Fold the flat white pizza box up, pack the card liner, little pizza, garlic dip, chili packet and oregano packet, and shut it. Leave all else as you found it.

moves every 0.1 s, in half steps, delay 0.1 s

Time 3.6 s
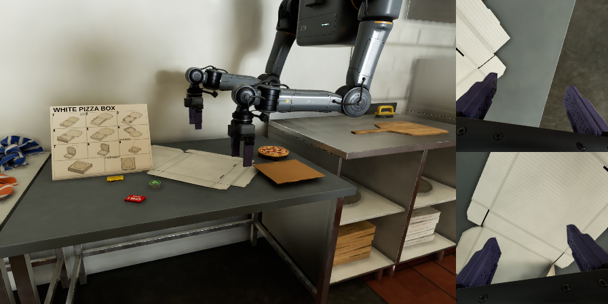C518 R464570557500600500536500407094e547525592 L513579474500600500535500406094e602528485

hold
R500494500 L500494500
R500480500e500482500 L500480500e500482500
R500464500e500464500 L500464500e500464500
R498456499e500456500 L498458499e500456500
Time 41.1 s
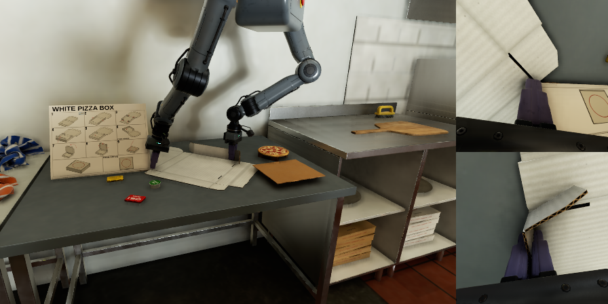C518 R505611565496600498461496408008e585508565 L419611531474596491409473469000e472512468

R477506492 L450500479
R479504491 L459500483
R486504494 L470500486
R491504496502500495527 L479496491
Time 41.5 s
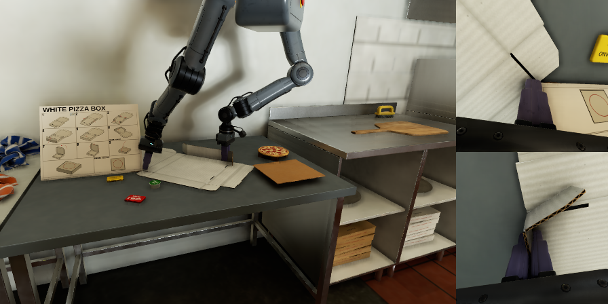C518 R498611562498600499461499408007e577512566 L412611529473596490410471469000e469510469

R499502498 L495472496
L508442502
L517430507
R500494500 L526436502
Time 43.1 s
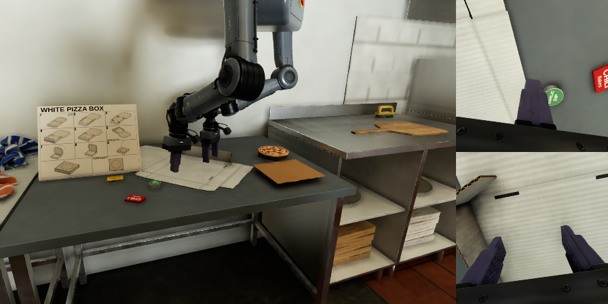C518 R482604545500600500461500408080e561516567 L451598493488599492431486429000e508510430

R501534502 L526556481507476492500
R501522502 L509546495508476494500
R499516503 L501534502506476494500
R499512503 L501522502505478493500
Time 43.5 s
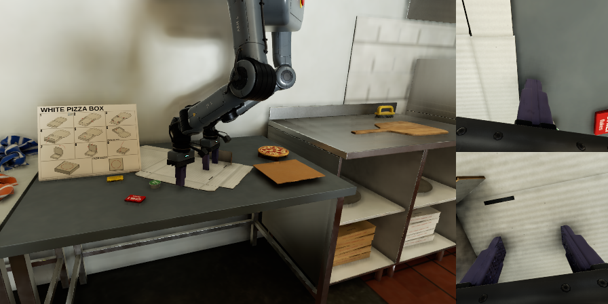C518 R482613544500600500462500408079e558516563 L458611487495600496447494416000e516510433

R499512503 L501514502505478493500
L501508502506478494500
L500504500504486498500
hold
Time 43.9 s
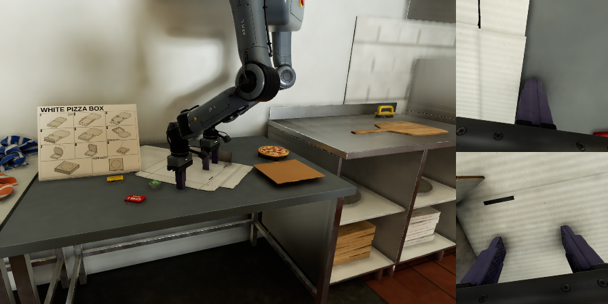C518 R482613544500600500461500408079e558516563 L458613487500600500461500408000e520512440

L500502500500500500500
hold
hold
L502502508
L506502515
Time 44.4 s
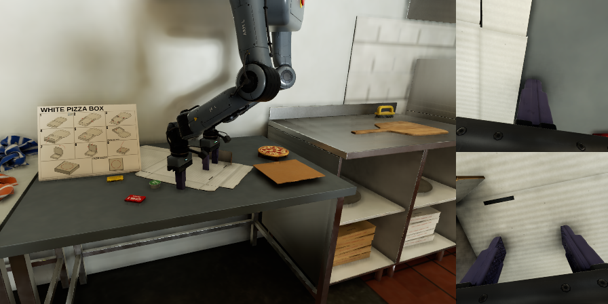C518 R482613544500600500461500408079e558516563 L458613487500600500462500408000e520512441

L508500519
L507498517
L504488512
L505476513
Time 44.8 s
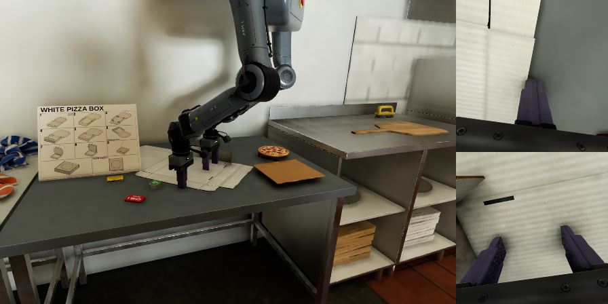C518 R482613544500600500461500408079e558516563 L459613489500600499462499407000e520512441

L507466517
L507464517
L498484496
L488508473
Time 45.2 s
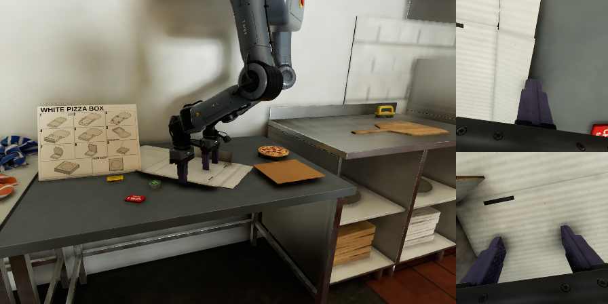C518 R482613544500600500461500408079e558516563 L460607491499600499462499408000e522512440

L490526476
L497534495
L504522512
L506502520
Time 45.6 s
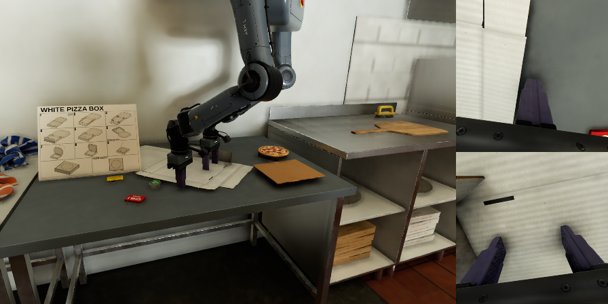C518 R482613544500600500461500408079e558516563 L458612488500600500461500408000e521512441

L509482520
L507466521
L512458530
L516458539
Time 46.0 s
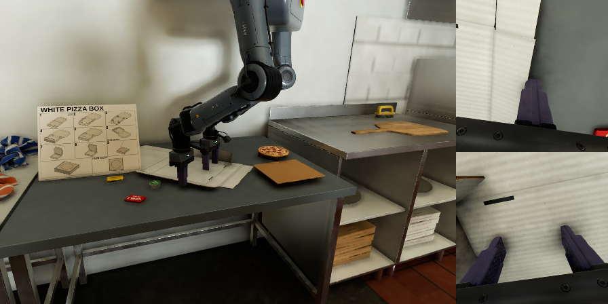C518 R482613544500600500461500408079e558516563 L460609491500600499462499408000e522512441

L520466550
L523480560
L524498562
L524514558
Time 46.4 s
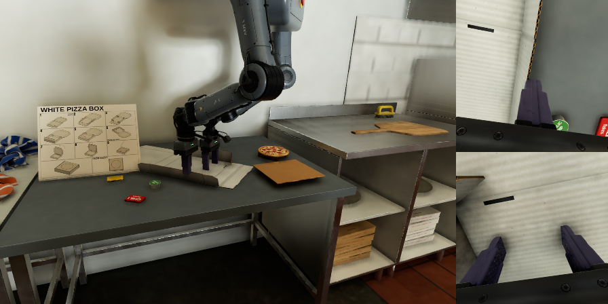C518 R482613544500600500461500408079e558516563 L463602499500600499462499408000e522512441

L520526546
L515532537
L511534526
L507534517
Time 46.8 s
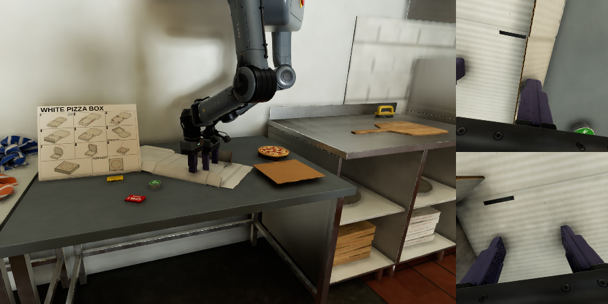C518 R482613544500600500461500408079e558516563 L467606509500600499462499408000e518514444

L507536512
L506536511
L505534509
hold
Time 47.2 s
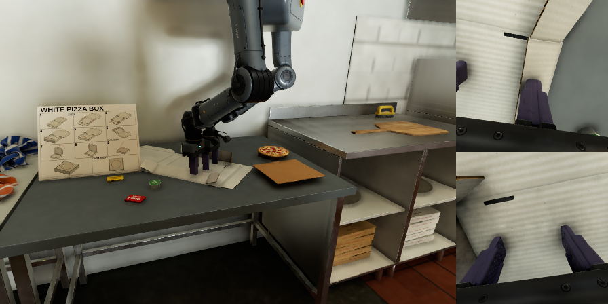C518 R482613544500600500461500408079e558516563 L468608510500600499462499408000e517514445

L504532507
hold
hold
hold
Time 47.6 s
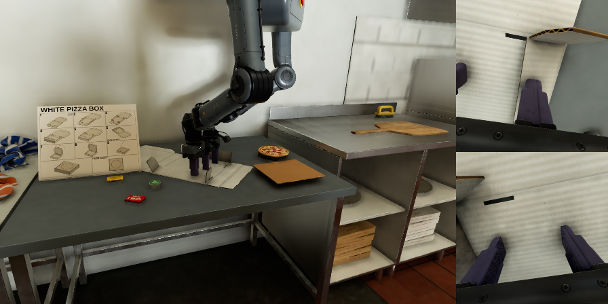C518 R482613544500600500461500408079e558516563 L468610511500600500461500408000e516514446

hold
hold
hold
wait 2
L501512497502502499500
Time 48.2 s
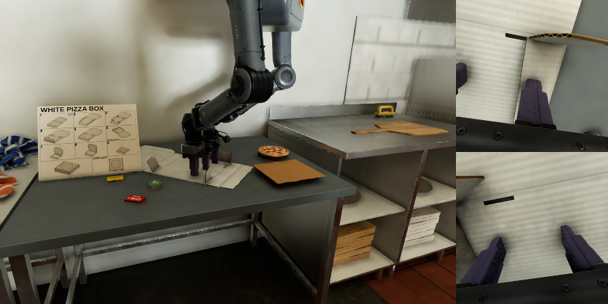C518 R482613544500600500461500408079e558516563 L468610511500600500462500408000e516514446

L502480478512512496500
L503450451521522493500
L510462420524526494500e584474496
L516494407525528496500e561480504
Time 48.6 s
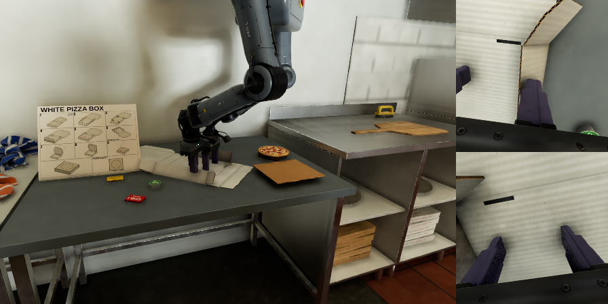C518 R482613544500600500461500408079e558516563 L468603504504599511452512413000e526512445

L534522411525528496500
L554538428525526496500
L565536465516528500500
L568524500507530505500
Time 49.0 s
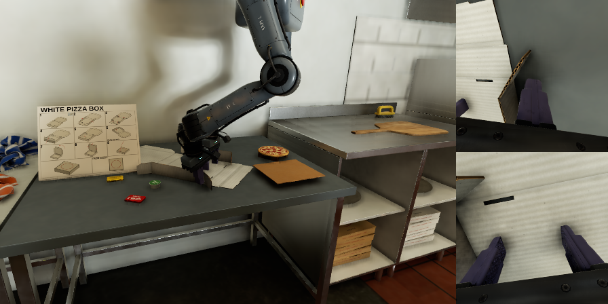C518 R482613544500600500461500408079e558516563 L478608487511596527436528429000e535508442

L553510519498532510500
L534502521491532514500
L523500531490532515500
L515500542489532513500
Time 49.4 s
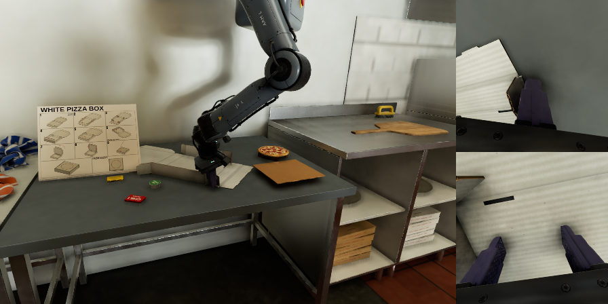C518 R482613544500600500461500408079e558516563 L488610491510597522418521447000e538504435

L506500549487534514500
L492500552486534512500
L474500548487532509500
L456500546487532509500
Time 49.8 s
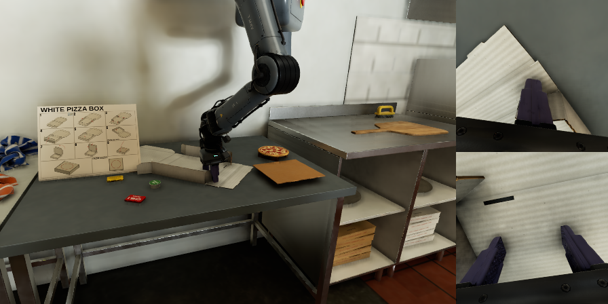C518 R482613544500600500461500408079e558516563 L489610502505599511405508468000e530506432

L446500531487534509500
L450494513486534508500
L495470498491530505500
R497508504 L543446491498530501540
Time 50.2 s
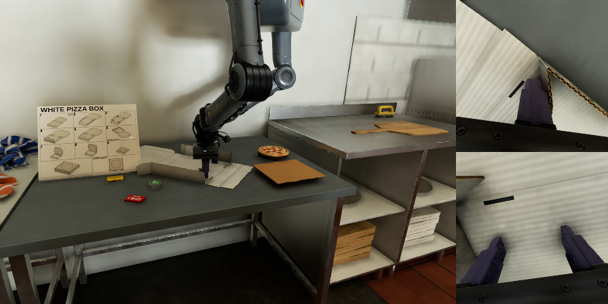C518 R482613544500600500461500408079e558516563 L479609508500600500400500493000e514512435

R480480509 L552442491499532498540
R456454519 L535450502500532500540
R426458528 L549474508500528500540
R416488529 L576498502500520500540
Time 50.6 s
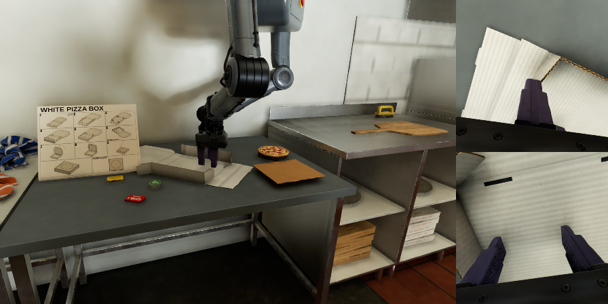C518 R475606547500600500462500408080e556516565 L489597507499600500401499517000e512508426

R421518526 L588510496502516499540
R434534521 L588512496502516499536
R464532513e451494501 L591512497500516500500
R489524506e479498507 L589514498500516500500
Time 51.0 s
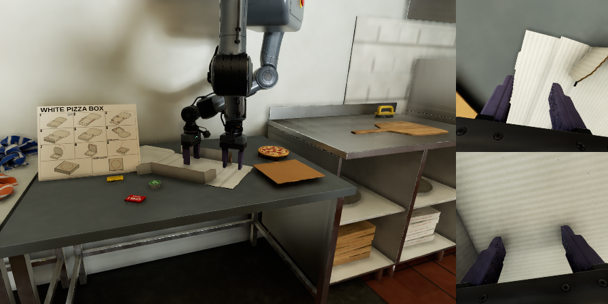C518 R459611552500600500462500408080e539516564 L509599506500600500405500530057e503507423

R503518501e493500504 L585528498499514498500
R502512499 L572542498499510498500
R502512499 L542546498
L515542499
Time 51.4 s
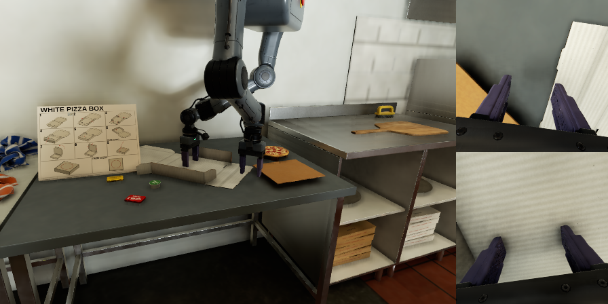C518 R458613553500600500462500408079e537515565 L525606506500600500408500539058e499509429

L502532499
L499520498
L499514498
L499510498
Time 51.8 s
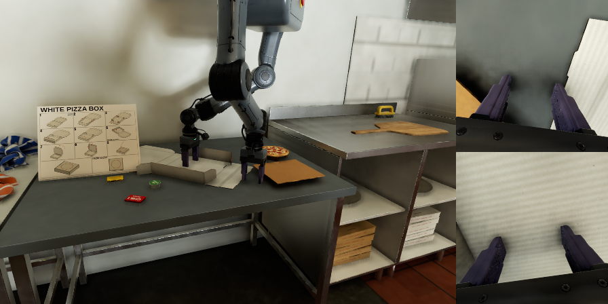C518 R458613553500600500462500408079e537515565 L526612506500600500408500538058e502511432

hold
hold
L492500502
L485500506
L485500506
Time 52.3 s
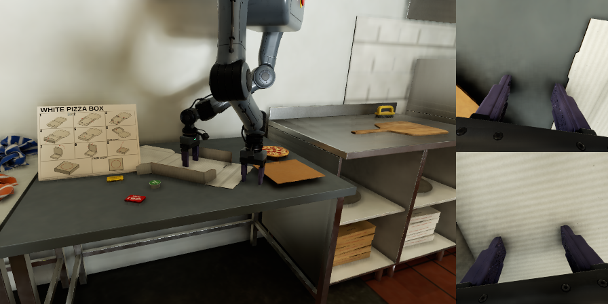C518 R458613553500600500462500408079e537515565 L526613506500600500408500538058e502511432

L488498504
L488490504
L488480504
L488470504
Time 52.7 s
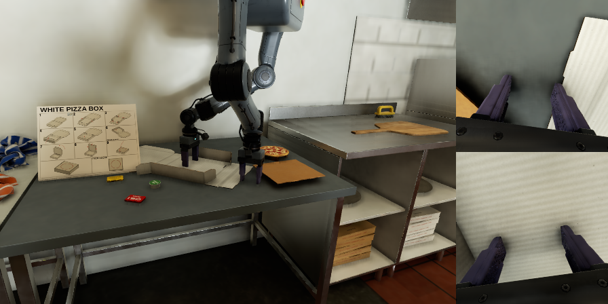C518 R458613553500600500462500408079e536515565 L524613506501600499408501539057e502511432

L487462505
L481454508
L473448510
L465446514
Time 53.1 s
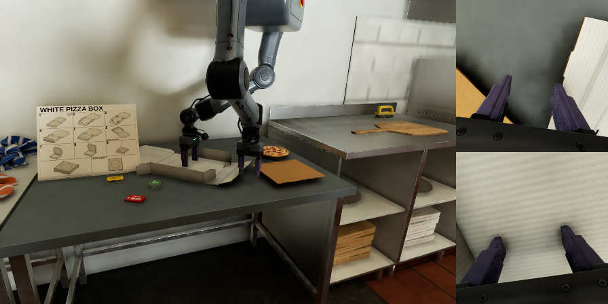C518 R458613553500600500462500408079e536515565 L522604507501600499408501539057e500510429

L457446516
L446450522
L442458524
L444468523
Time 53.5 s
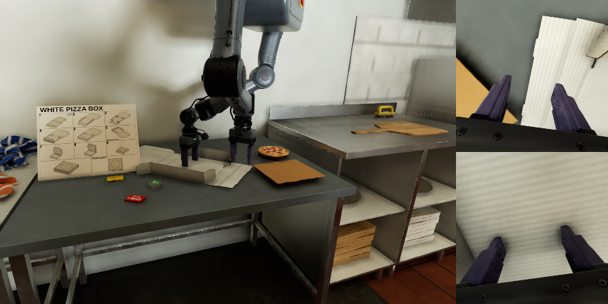C518 R458613553500600500462500408079e536515565 L513593511500600500408500538058e499508426

L441480525
L444494523
L449508518
L454518516
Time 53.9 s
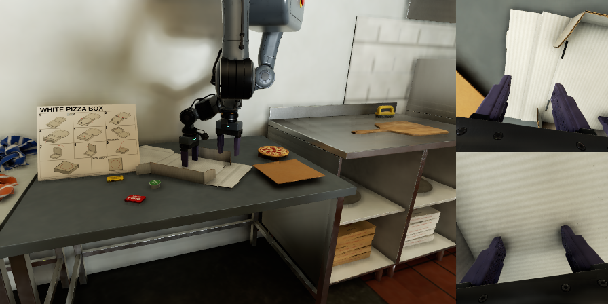C518 R458613553500600500462500408079e536515565 L501588516500600500408500538058e506510429

L458522515501500502500
L466528513503500505500
L472534511504500512500
L480536506505500513500e454502504
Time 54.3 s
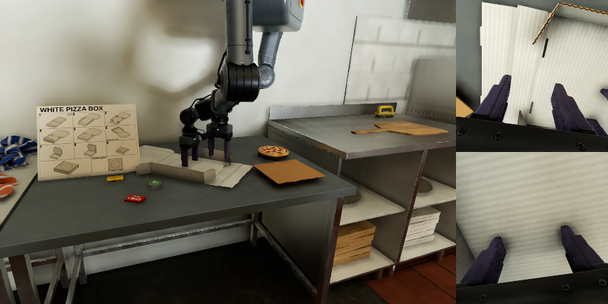C518 R458613553500600500462500408079e536515565 L491593520499600501408499538058e507512434

L486536503507500512500
L494534501506500511500
R506506499500500500460 L491530500503500510500
R506470499500500500460 L498528501
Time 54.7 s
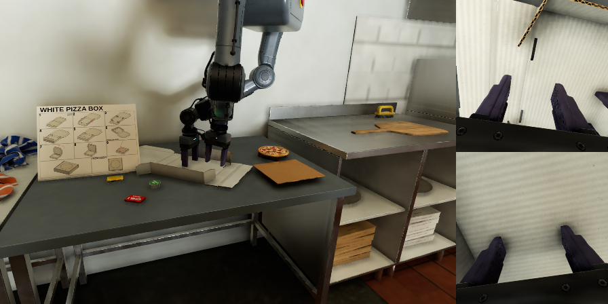C518 R458613553500600500462500408079e536515565 L488601521489599505408488538058e498512435

R513428500500500500460 L501528502500500500492
R534420500500500500460 L498522505498500492500
R563438498500500500460 L493516504495500487484
R587462497500500500460 L494514501492500481500
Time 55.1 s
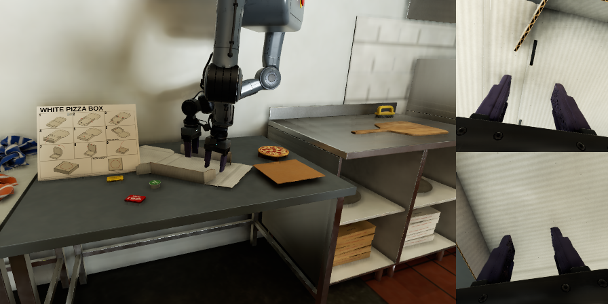C518 R460603553499600500461500408053e545517568 L487606521488599504409487538058e498513438

R600480496499500498461 L498514501491500480479
R603486497 L505510497491500480500
R602488496 L511508494491500480470
R601498494 L515504494492500481500
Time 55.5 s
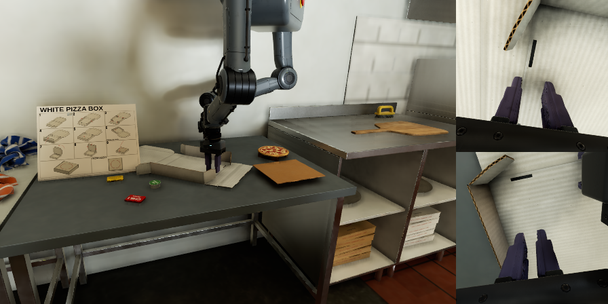C518 R482594552500600500461500408010e564516575 L486609522504600498408504539030e507515445

R591508492 L515502494495500487500
R559514491 L509500495
R524514494 L505500497501500502500
R505508497 L497500499503500510500
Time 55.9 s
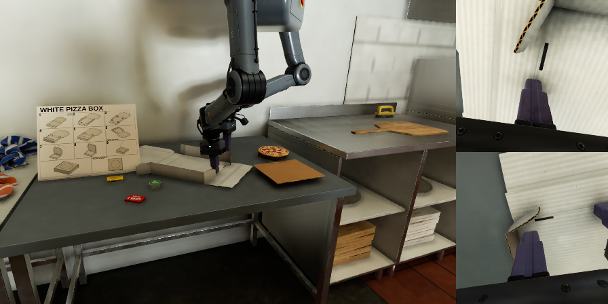C518 R501595551500600500461500408000e579513580 L490610521514599495409515538000e513516449

L498500501506500515500
R500502500 L500500500506500515500
L500502500505500513500
hold
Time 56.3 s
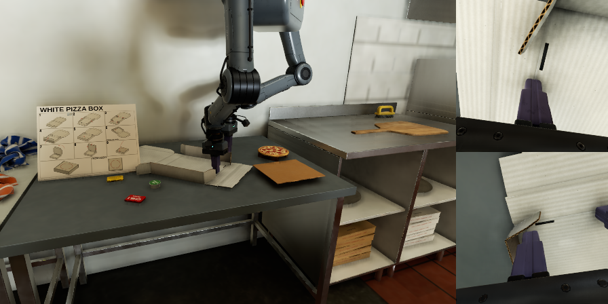C518 R501596550500600500461500408000e579512579 L490610521505600498408505539000e508515444

hold
hold
L500500500
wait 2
R500508500 L500502500
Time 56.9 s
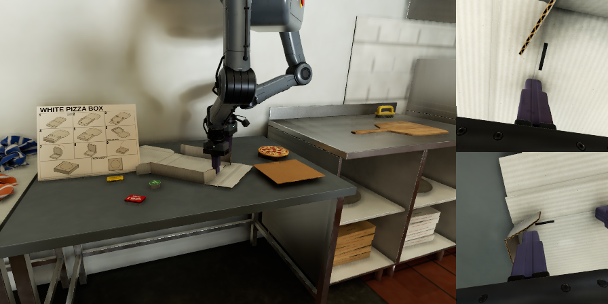C518 R501596550500600500461500408000e579512579 L489610521502600499408502539000e506514442

R502518499 L500506500
R502520499
R502518499
R501516502
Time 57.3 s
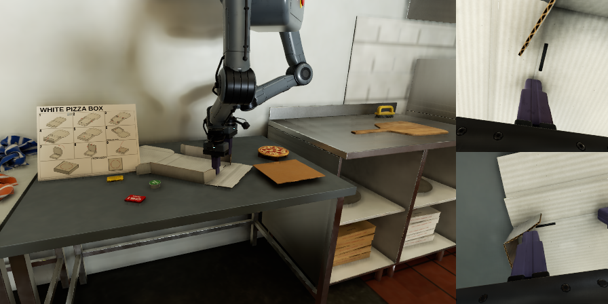C518 R501599550500600500461500408000e579512577 L489611521502600499408502539000e506515443

R503516505
hold
R503510505
hold
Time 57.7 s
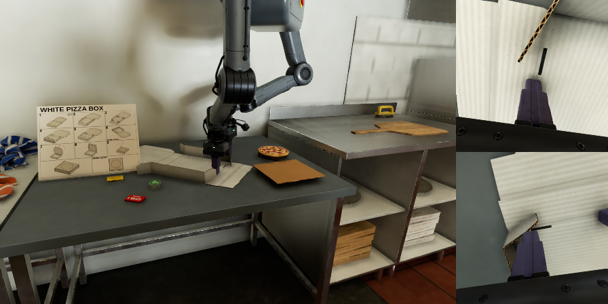C518 R501601550500600499461499408000e579512576 L489611521502600499408502539000e506515443

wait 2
R501488506
R501470506 L500498500501500502540
R501474502 L496496502501500502540
L492494502502500504540
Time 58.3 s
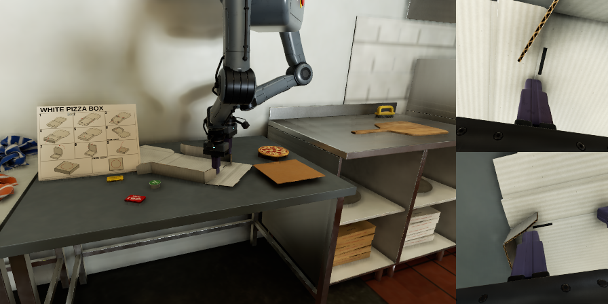C518 R501598550500600500461500408000e579512578 L490611521501600499408501539000e506515442

L489492506502500504540
L489492506502500504535
L489496506500500500500
L490502503496500493494
